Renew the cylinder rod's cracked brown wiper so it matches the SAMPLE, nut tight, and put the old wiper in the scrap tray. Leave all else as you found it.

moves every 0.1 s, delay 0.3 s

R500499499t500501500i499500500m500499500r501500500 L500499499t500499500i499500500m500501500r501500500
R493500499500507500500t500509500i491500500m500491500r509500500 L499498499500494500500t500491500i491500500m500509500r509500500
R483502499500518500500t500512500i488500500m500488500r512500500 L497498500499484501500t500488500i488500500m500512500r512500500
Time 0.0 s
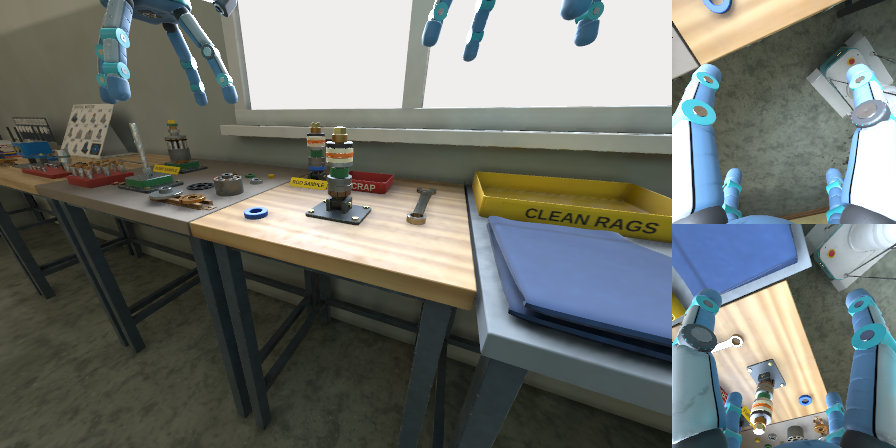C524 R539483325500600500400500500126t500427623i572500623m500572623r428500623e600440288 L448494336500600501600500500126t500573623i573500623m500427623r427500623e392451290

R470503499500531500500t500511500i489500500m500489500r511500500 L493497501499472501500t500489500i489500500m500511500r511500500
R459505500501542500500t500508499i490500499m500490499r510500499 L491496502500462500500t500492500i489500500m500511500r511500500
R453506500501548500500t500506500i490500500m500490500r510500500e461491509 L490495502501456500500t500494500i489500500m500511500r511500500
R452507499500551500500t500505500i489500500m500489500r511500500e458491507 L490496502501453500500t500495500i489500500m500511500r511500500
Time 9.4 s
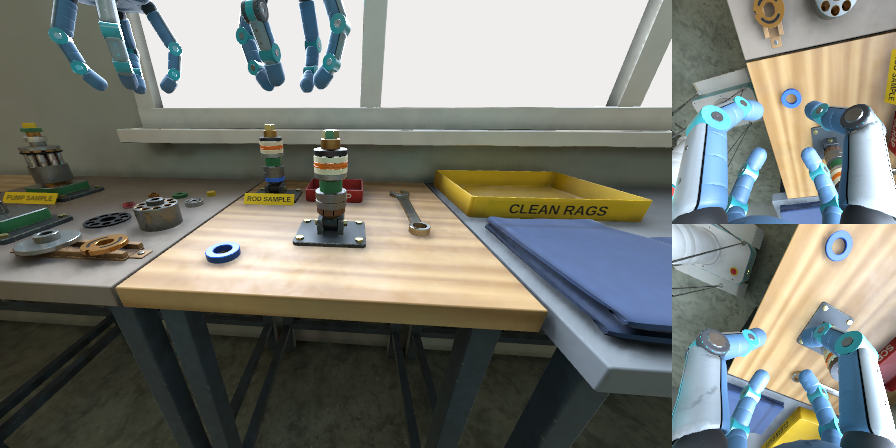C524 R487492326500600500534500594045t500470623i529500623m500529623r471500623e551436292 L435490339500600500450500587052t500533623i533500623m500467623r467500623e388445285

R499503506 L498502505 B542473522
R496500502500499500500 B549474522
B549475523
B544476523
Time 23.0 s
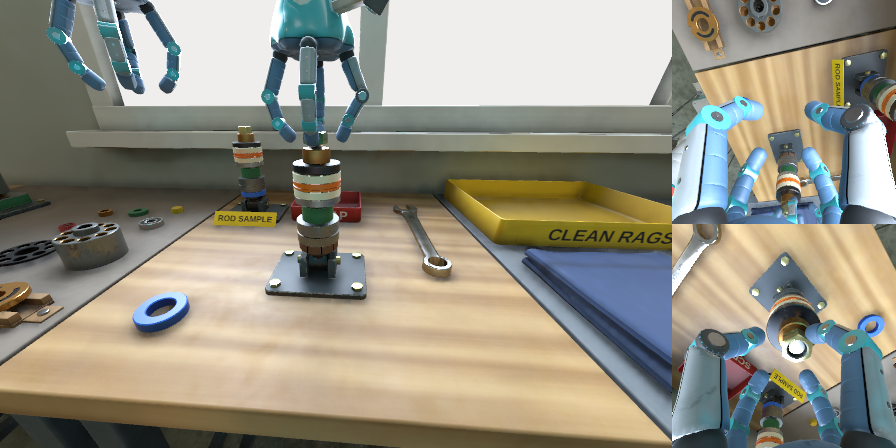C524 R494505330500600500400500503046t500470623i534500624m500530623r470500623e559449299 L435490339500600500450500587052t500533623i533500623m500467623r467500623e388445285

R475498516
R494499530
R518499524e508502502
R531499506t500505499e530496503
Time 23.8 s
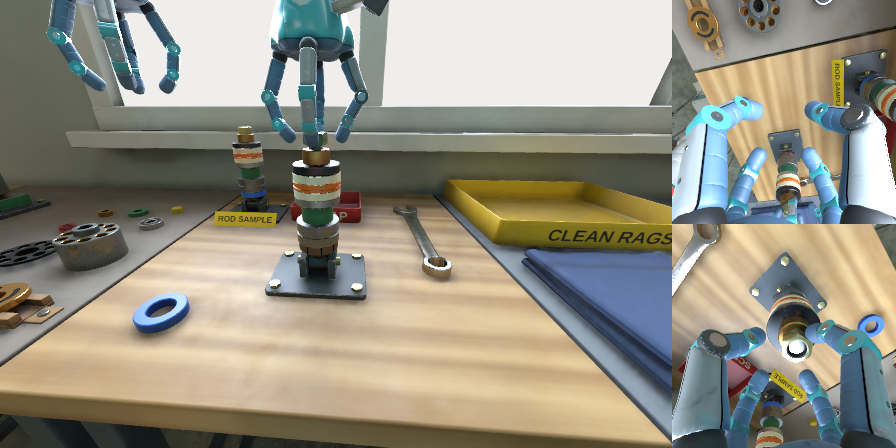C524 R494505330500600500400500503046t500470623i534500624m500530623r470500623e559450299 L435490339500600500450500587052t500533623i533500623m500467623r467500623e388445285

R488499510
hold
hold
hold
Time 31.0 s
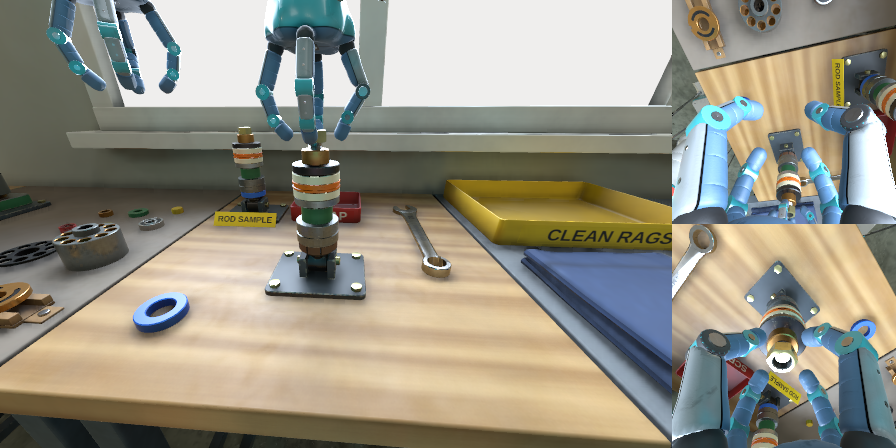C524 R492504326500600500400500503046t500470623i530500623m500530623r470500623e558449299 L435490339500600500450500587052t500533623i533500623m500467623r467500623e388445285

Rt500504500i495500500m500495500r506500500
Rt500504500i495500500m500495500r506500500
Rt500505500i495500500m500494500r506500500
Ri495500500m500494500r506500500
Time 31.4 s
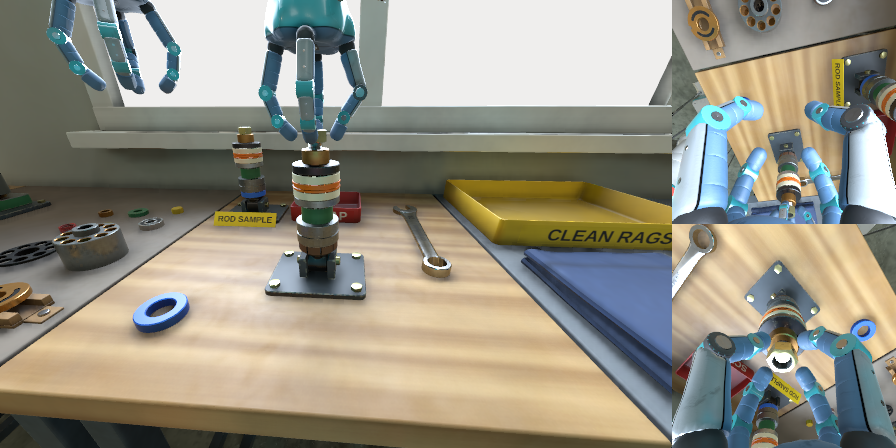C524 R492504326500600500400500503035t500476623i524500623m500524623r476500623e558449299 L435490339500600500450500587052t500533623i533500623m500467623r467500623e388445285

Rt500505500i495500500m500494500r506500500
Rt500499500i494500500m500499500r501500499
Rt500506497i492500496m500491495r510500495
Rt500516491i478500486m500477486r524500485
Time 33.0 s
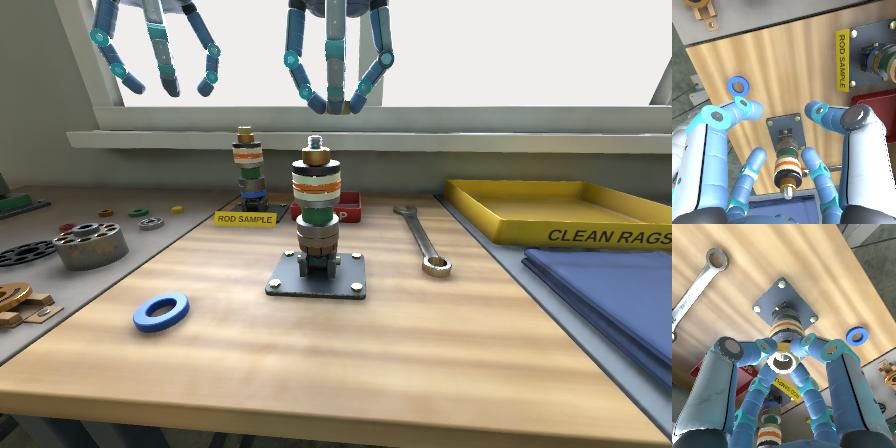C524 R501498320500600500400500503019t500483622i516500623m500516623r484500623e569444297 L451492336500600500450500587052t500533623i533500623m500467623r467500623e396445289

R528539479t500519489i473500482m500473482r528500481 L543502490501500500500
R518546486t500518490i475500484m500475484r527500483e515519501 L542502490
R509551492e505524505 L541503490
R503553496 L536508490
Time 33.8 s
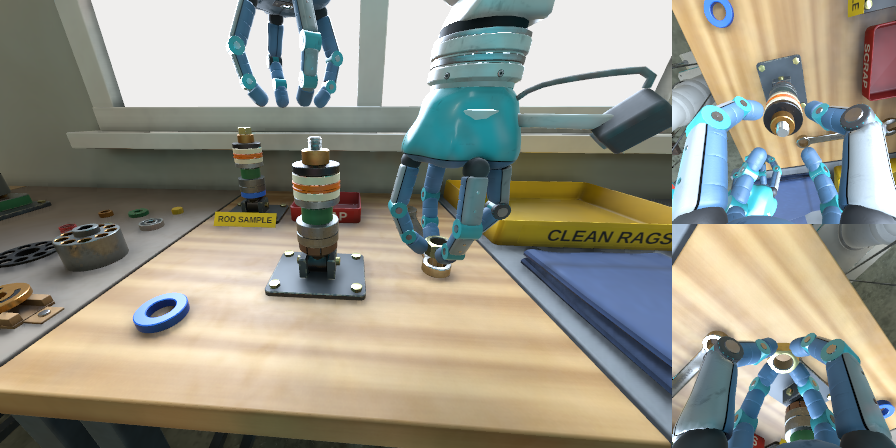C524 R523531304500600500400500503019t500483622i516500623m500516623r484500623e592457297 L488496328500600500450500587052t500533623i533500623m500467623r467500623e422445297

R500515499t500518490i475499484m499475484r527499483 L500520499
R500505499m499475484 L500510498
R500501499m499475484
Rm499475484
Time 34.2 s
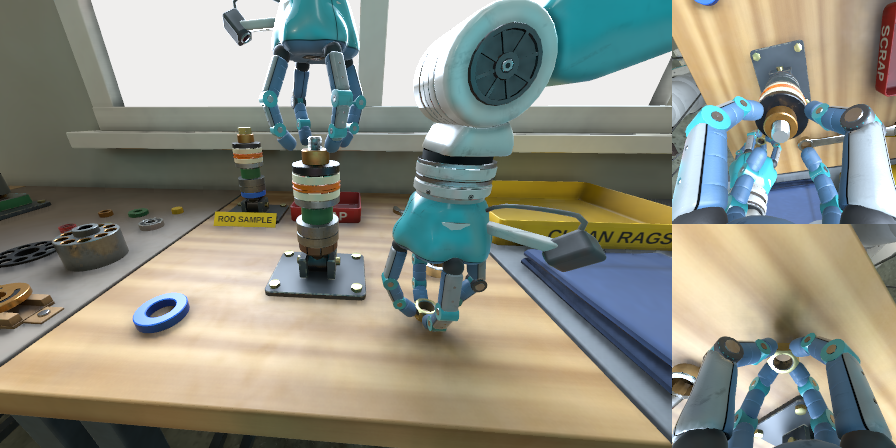C524 R523548304500600500400500503019t500483622i516500623m500515623r484500623e590469299 L493507327500600500450500587052t500533623i533500623m500467623r467500623e426450299

hold
Rt500521487i470499479m499470479r531499478
Rt500523485i468499476m499468476r534499475 L498497499
Rt500522487i469499478m499469478r533499477 L497495498
Rt500517490i475499484m499475484r527499483
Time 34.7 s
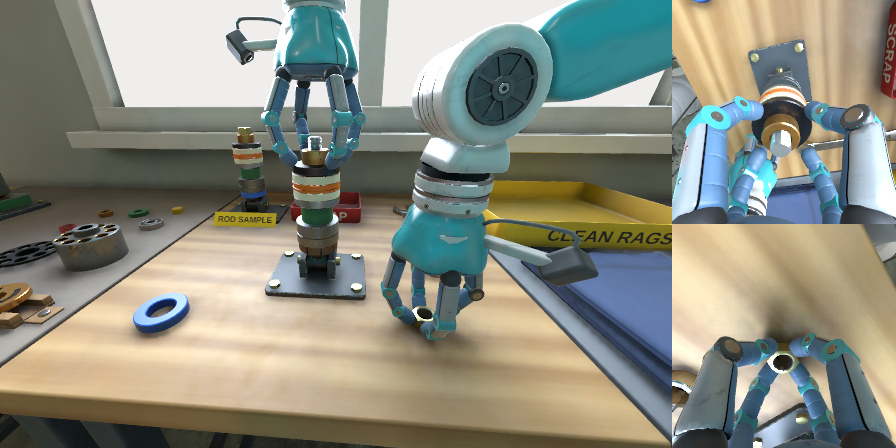C524 R523550304500600500400500503019t500483622i516500623m500516623r484500623e589470299 L493510327500600500450500587052t500533623i533500623m500467623r467500623e426452300

Ri475499484m499475484r527499483
Ri475499484m499475484r527499483
Ri475499484m499475484r527499483
Rt500513493i480499489m499480489r521499488 L499498499t500495500i495500500m500504500r505500500
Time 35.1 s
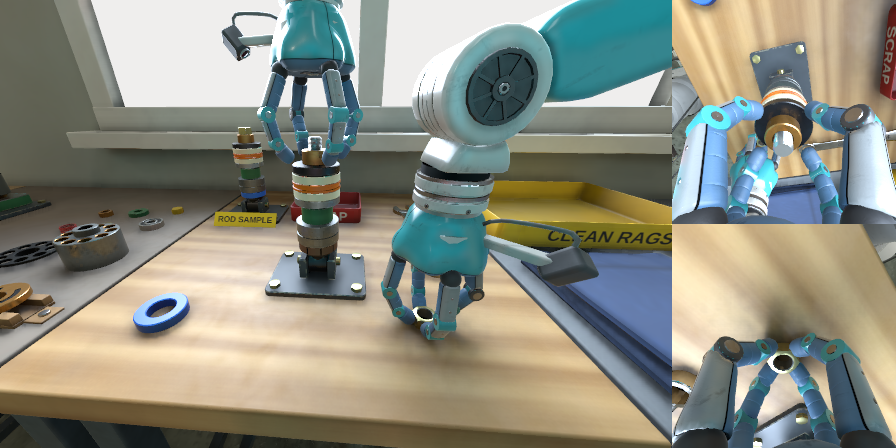C524 R523550304500600500400500503019t500483622i516500622m500516623r484500623e589470299 L492509327500600500450500587052t500533623i533500623m500467623r467500623e425451299

Rt500505498i493500497m500493497r508500497 Lt500494500m500505500
Rt500499500i501500500m500501500r499500500 Lt500494500i494500500m500505500r506500500
R500499499t500498500i502500500m500502500r498500500 Lt500494500i494500500m500505500r506500500
Rt500497500i503500500m500503500r497500500 Lt500494500i494500500m500505500r506500500
Rt500496500i503500500m500504500r496500500 Lt500494500i494500500m500505500r506500500
Rt500487500i513500500m500513500r485500500 L500499499t500494500i494500500m500505500r506500500
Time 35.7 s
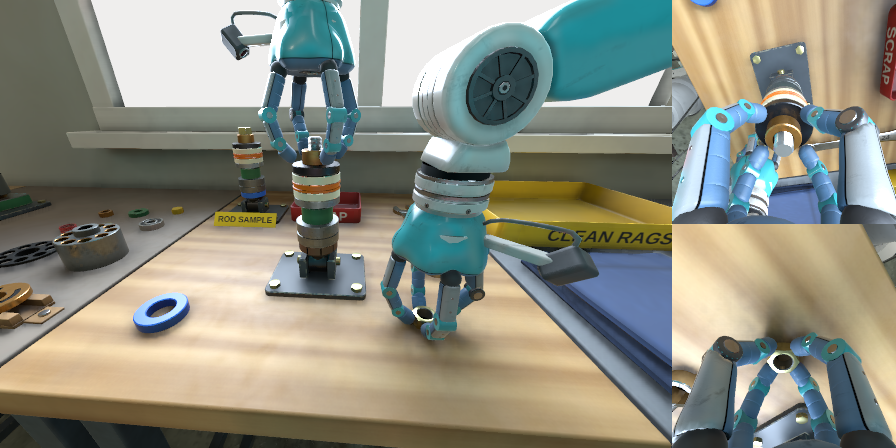C524 R523550304500600500400500503021t500482623i518500623m500517623r483500623e589470299 L492509327500600500450500587043t500528623i528500623m500471623r472500623e424451299

Rt500480500i521500500m500521500r474500499 Lt500494500i494500500m500505500r506500500
Rt500482500i525500499m500521500r470500497 Lt500498500i494500500m500505500r501500500
Ri523500499r476500497 Lt500494497i491500496m500509497r510500496
Ri517500499m500509500r493500500 Lt500484491i477500487m500523488r524500487
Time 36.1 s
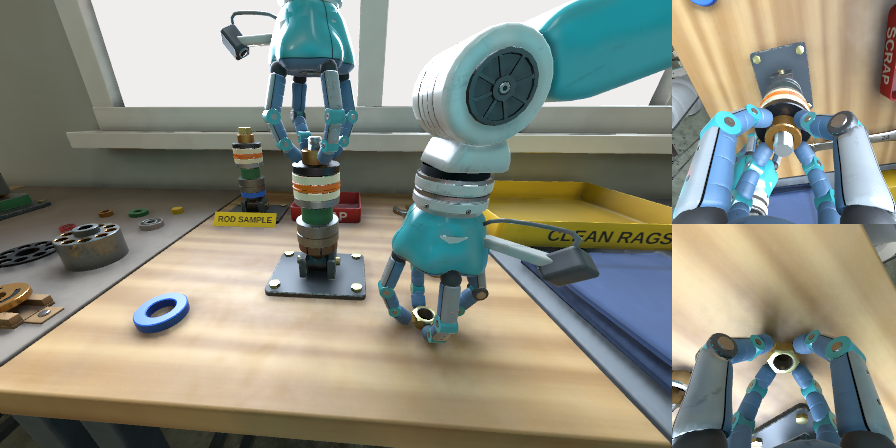C524 R523550304500600500400500503033t500475623i522500623m500522623r478500623e589470299 L492509327500600500450500587031t500521624i522500624m500476623r478500624e424451299

Ri503500500m500504500r503500501 Lt500475484i466500476m500534477r535500476
R500497499i496500501m500503500r507500502 L500497499t500474483i465500474m500535475r536500474
R500487499i493500501 L501487499t500475484
R500474499m500501500e501481499 L500476499
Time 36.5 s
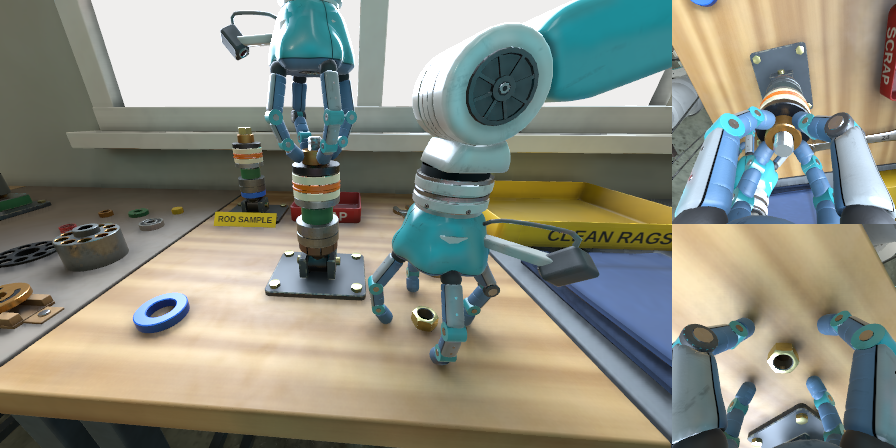C524 R523550304500600500400500503070t500458623i548500622m500541623r450500621e589470299 L492509327500600500450500587027t500519623i519500623m500478623r479500623e424451299

R500461499m500499500 L498468499500500500500
R500450499m500499500 L493467501i467500476
R500445499 L481480506
R500445499 L467498511500501500500e475497497
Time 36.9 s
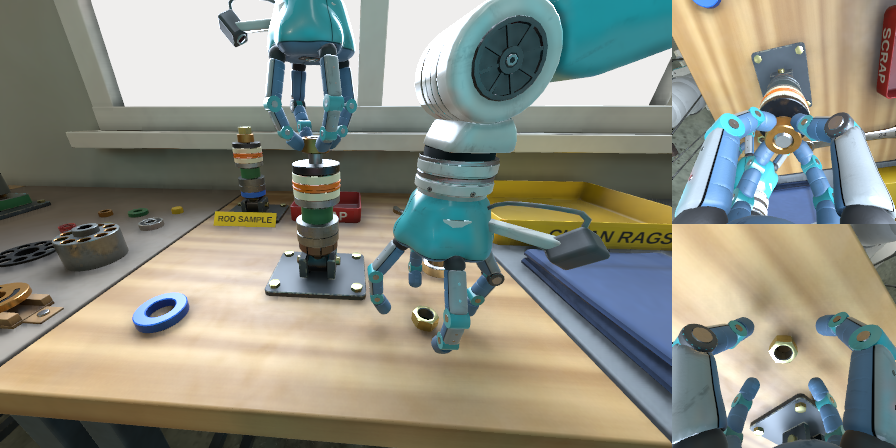C524 R523545304500600500400500503072t500458623i544500623m500544623r457500623e590465299 L492504327500600500450500587025t500517622i518500622m500479623r480500623e424449299

R499445500 L457510514e467504497
R497446502 L455515515500501500500
R490449507 L455520515500501500500
R480454513 L457523514500501500500
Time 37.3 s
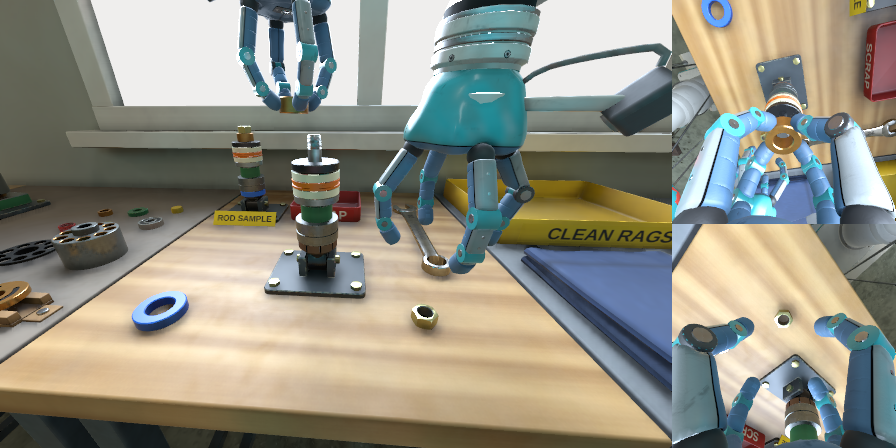C524 R523523304500600500400500503072t500458623i543500623m500543623r457500623e592453296 L484497329500600500450500587025t500517622i518500622m500479623r480500623e419445297

R469467520 L464531511
R463478526e458492507 L473539509500501500500
R459488529 L483546505
R459494529500500500500 L491549502
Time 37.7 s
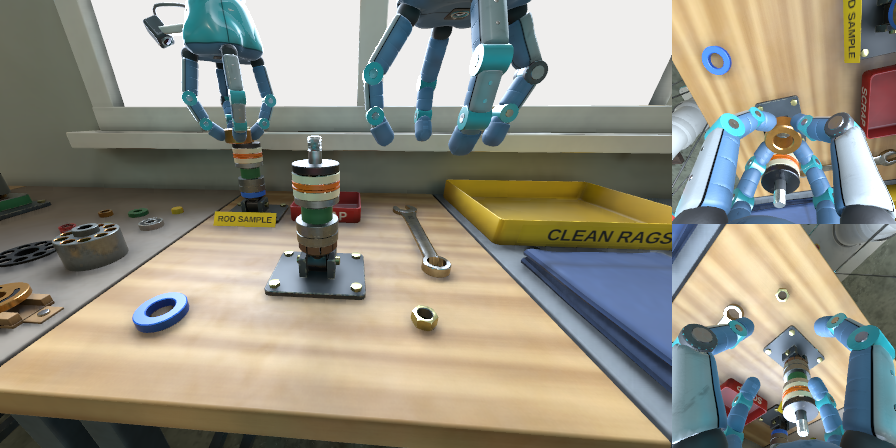C524 R518501308500600500400500503072t500458623i543500623m500543623r457500623e589443294 L464506336500600500452500588025t500517622i518500622m500479623r480500623e404450295

R463502526 L497550500
R470510522 L500548499
R482524513 L501544498t500476485m499535475
R493534505 L501535499
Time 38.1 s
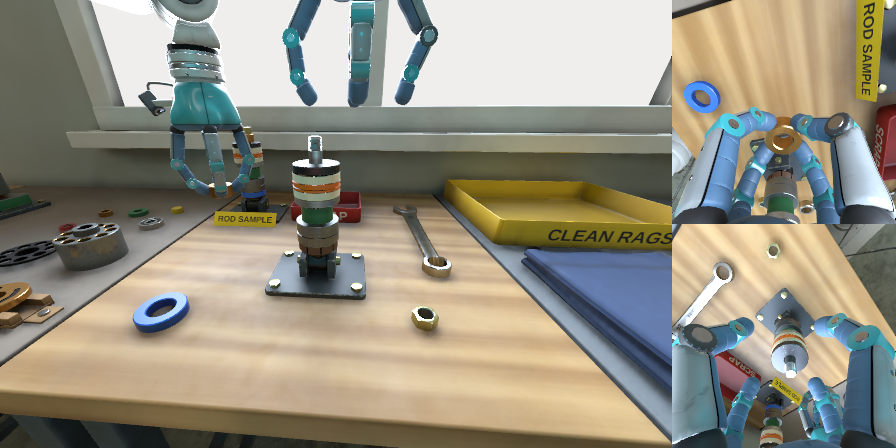C524 R501495320500600500400500503072t500458623i543500623m500543623r457500623e569442297 L456526339500600500453500588025t500517622i518500622m500479623r480500623e399461295

R499534501e501515504 L501523499
R500527499 L500513499
R500514498 L499505499
Lm499535475r536499474
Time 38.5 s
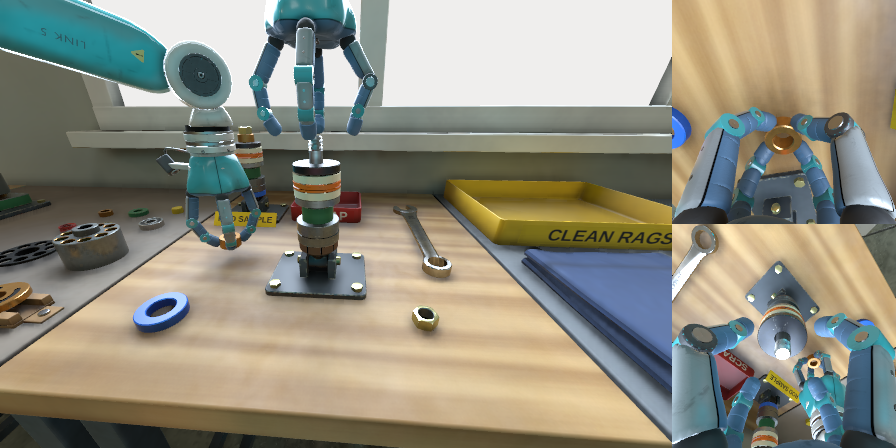C524 R492505326500600500400500503072t500458623i543500623m500543623r457500623e559449299 L456545339500600500452500588025t500517622i518500622m500479623r480500623e400471297

Lm499535475
Lm499535475r536499474
Rt500504500i496500500m500496500r504500500 L500500499t500481489i474499484m499528483r529499482
Rt500505500i495500500m500495500r505500500 Lt500493497i490500496m499511496r511500496
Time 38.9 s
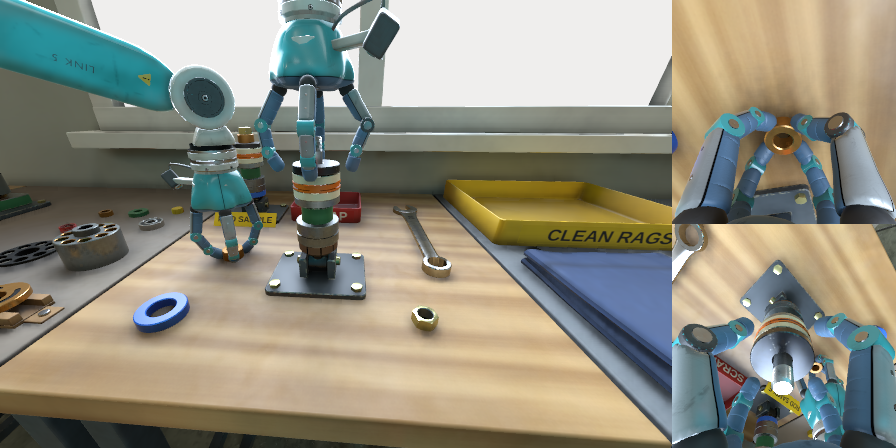C524 R492513326500600500400500503072t500458623i543500623m500543623r457500623e559453300 L456549339500600500453500588025t500517622i518500622m500479623r480500623e401473297

Ri495500500m500495500r505500500 Lt500501500i501500500m500499500r499500500
Rt500504500i495500500m500495500r505500500 Lt500502500i502500500m500498500r498500500
Rt500504500i495500500m500495500r505500500 Lt500503500i502500500m500497500r497500500
Rt500504500i495500500m500495500r505500500 Lt500504500i503500500m500497500r497500500
Rt500504500i495500500m500495500r505500500 Lt500513500i512500500m500489500r488500500
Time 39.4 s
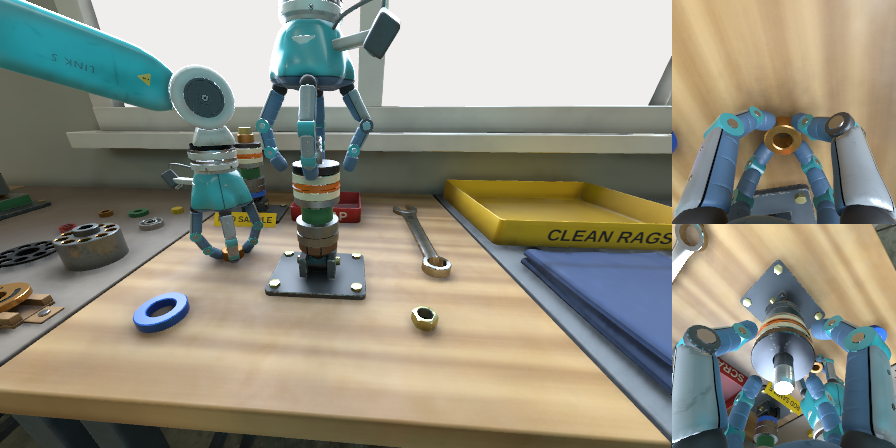C524 R492513327500600500400500503064t500462623i539500623m500539623r461500623e559453300 L456549339500600500452500588027t500519623i520500623m500478623r479500623e401473297

Rt500504500i495500500m500495500r505500500 Lt500520500i520500500m500481500r478500499
Rt500499500i499500500m500495500r501500500 Lt500518500i518500500m500485500r475500499
Rt500505499i491500498m500492498r509500498 Li512500500r479500498
Rt500516495i476500491m500477491r524500491 Lr494500500
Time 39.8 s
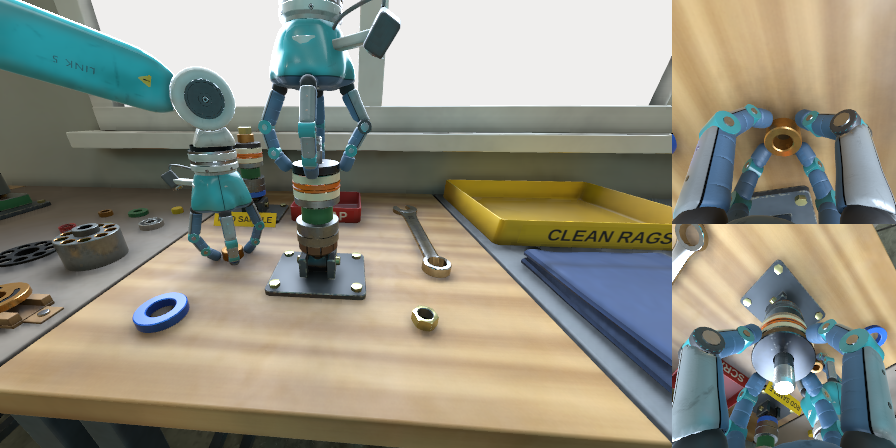C524 R492513327500600500400500503054t500466623i534500623m500534623r466500623e559453300 L456549339500600500452500588038t500525623i524500623m500473623r475500623e401473297

Rt500526489i464500482m500466482r536500482 Lm500498500r503500501
R500497499t500527487i462500479m500464480r538500479 L500496499r506500501
R500487499 L500487499
R500475499t500526488i463500480r537500480 L500474500
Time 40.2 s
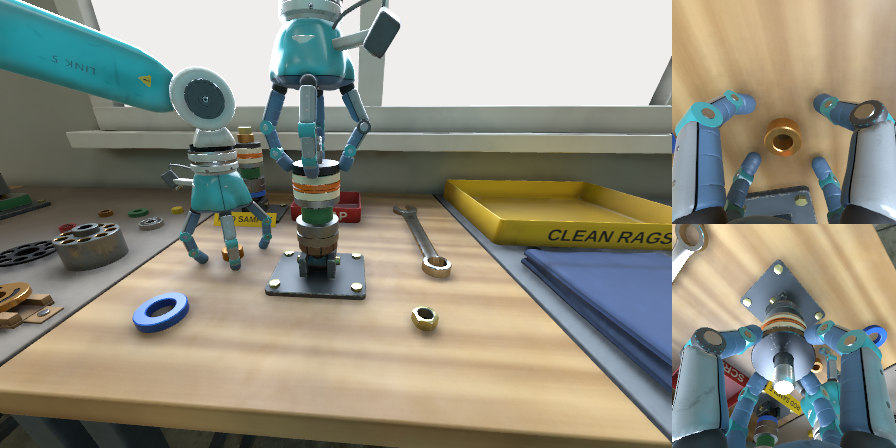C524 R492513327500600500400500503051t500467623i532500623m500531623r468500623e559453300 L456549339500600500452500588070t500542623i541500623m500458623r451500622e401473297

R501465498 L500459500
R503463496 L500450499r501500500
R512473490 L500445499
R522488483e526487497 L501444499
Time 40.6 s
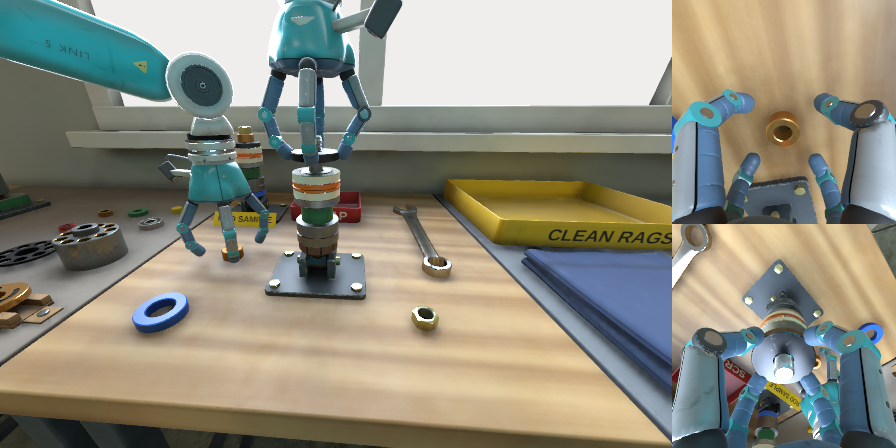C524 R492508327500600500400500503049t500468622i531500623m500531622r469500623e559450299 L456544339500600500452500588071t500543623i542500623m500458623r456500623e400471296

R532502477 L503445498
R538511472 L505445498e506471496
R539518471 L514450495
R538521471 L524456491
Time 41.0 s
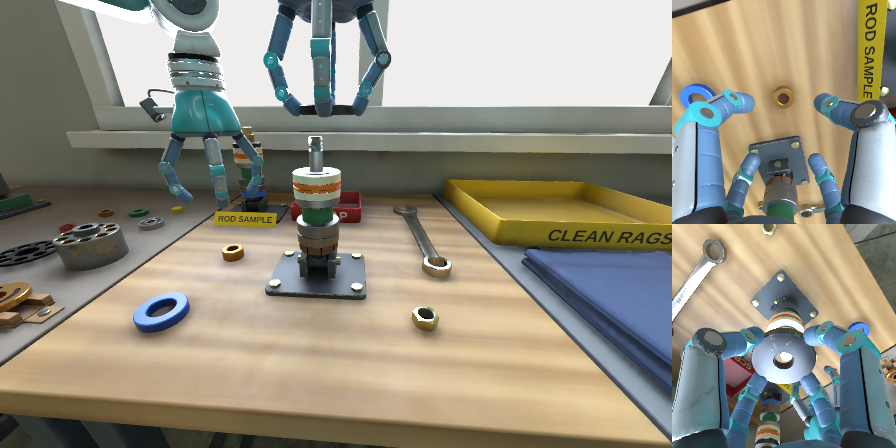C524 R497498323500600500400500503049t500468622i531500623m500531622r469500623e565444297 L456522339500600500452500588071t500543623i542500623m500457623r457500623e399459295

R533528474 L536468486
R528537479e527514497 L545479483
R518543486e515518501 L549488482
R510548492e505524505 L549493482
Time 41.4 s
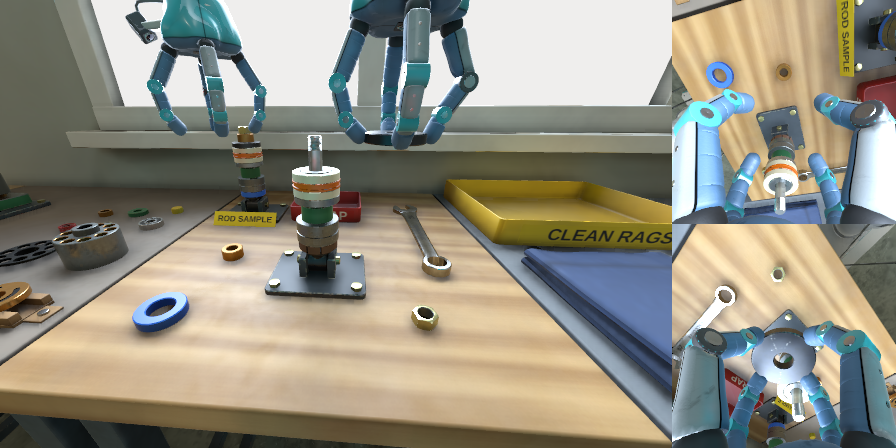C524 R514505311500600500400500503049t500468622i531500623m500531622r469500623e584445296 L462501337500600500453500588071t500543623i542500623m500457623r457500623e403448294

R504550496e500528507 L542503484
R501550498e494530508 L534512487
R500543499e495525506 L519525492
R499535499 L507537496
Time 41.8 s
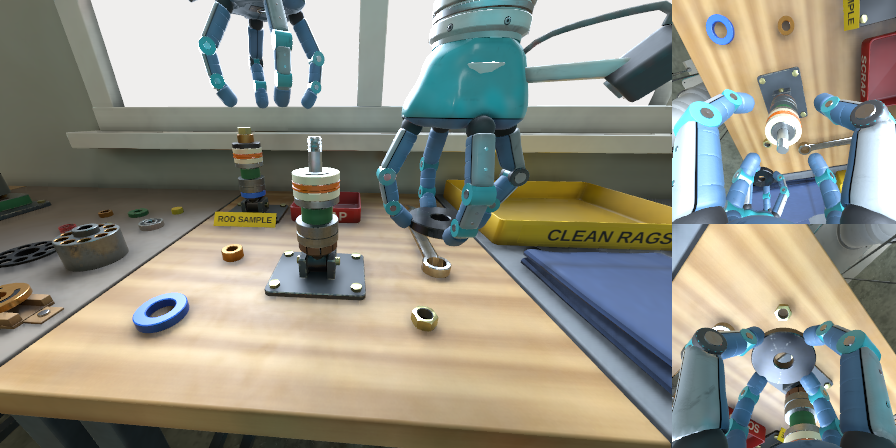C524 R522524305500600500400500503049t500468622i531500623m500531622r469500623e592453296 L482495330500600500452500588071t500543623i542500623m500457623r457500623e418444297

R499525499 L500544498
R500513500 L500539500
R501505499 L500534499
L500526499
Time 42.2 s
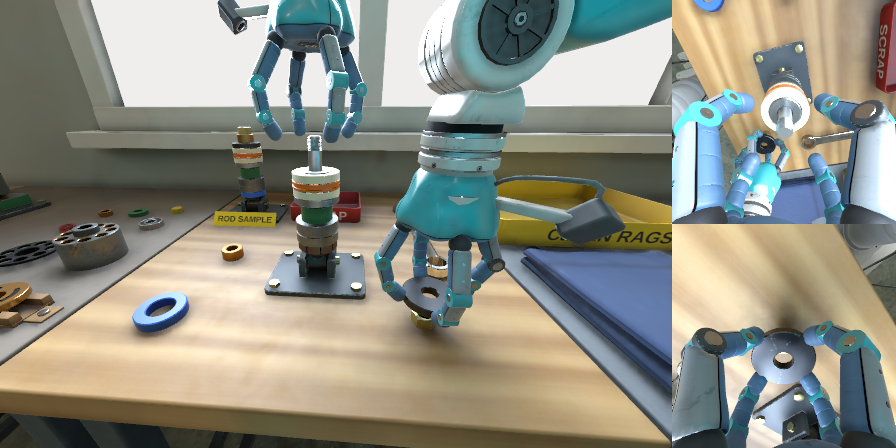C524 R523544304500600500400500503049t500468622i531500623m500531622r469500623e590464299 L492505326500600500452500588071t500543623i542500623m500457623r457500623e425449299

L500515499
L500504499
R500501499
hold
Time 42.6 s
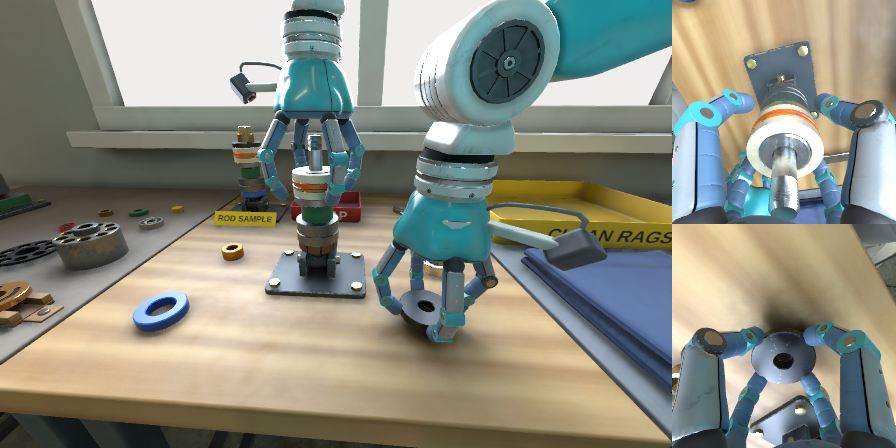C524 R523547304500600500400500503049t500468622i531500623m500531622r469500623e589466299 L492521327500600500452500588071t500543623i542500623m500457623r457500623e425457301

hold
hold
L500498500
L500498501
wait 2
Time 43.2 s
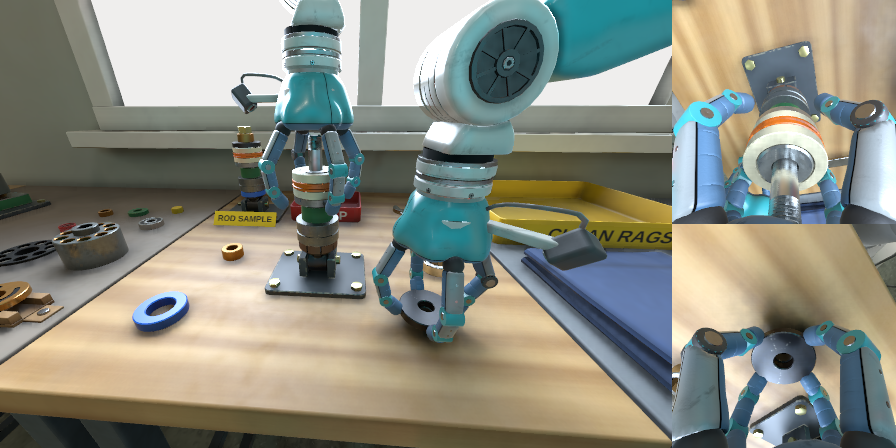C524 R523547304500600500400500503049t500468622i531500623m500531622r469500623e589466299 L492522326500600500453500588071t500543623i542500623m500457623r457500623e425457301

hold
Rt500514496i479500493m500480493r520500493 Lt500495500i495500500m500505500r505500500
Rt500501500i499500500m500499500r501500500
Rt500499500i501500500m500501500r499500500 Lt500495500i495500500m500505500r505500500
Rt500498500i502500500m500502500r498500500 Lt500495500i495500500m500505500r505500500
